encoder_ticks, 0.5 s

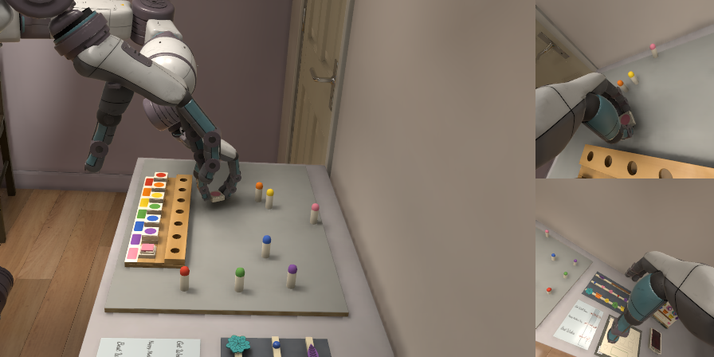R joints 42 94 14 108 90 -77 19, 616 -560 388, 0 0 -100, 100 0 0, 119, tips 21 -14 152, 30 130 154, 6 130 155. L joints 119 28 -102 111 49 -94 114, 711 12 51, 1 0 -100, -89 -46 -1, 28, tips 21 -33 153, 33 -82 154, 9 -82 154. Torso joints 386. Base. Camera 691 -1271 722, 10 89 -44, 99 -7 8
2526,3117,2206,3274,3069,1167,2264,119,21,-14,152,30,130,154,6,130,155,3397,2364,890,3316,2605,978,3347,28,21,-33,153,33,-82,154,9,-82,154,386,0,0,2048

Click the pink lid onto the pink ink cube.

2527,3115,2207,3274,3068,1167,2264,119,21,-14,152,30,130,154,6,130,155,3413,2277,911,3349,2625,960,3331,13,22,-42,151,33,-77,153,9,-77,153,386,0,0,2048
